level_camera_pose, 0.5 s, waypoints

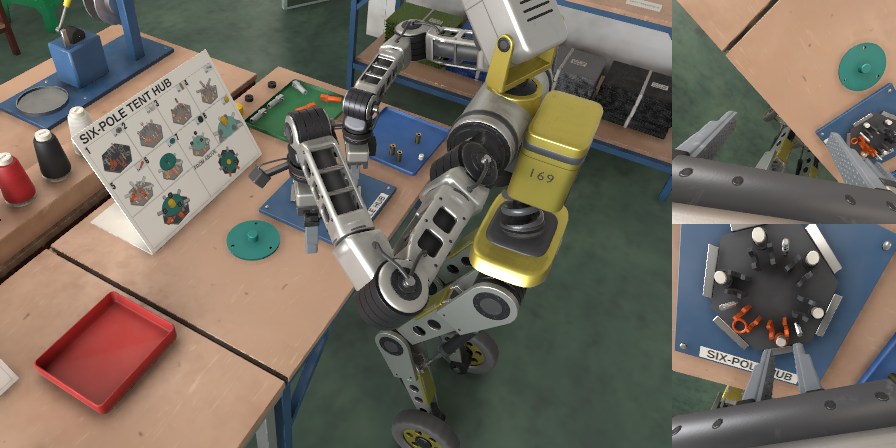R 77 925 1066, 0 100 0, -5 0 100, 24. L -23 757 745, 0 100 0, -14 0 99, 110. Base. Camera 997, 3 71 70, 100 -4 0
R519731517500600500495500600024 L494689436500600500486500599110 B500500500

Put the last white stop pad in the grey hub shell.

R531724527496600496434500575026
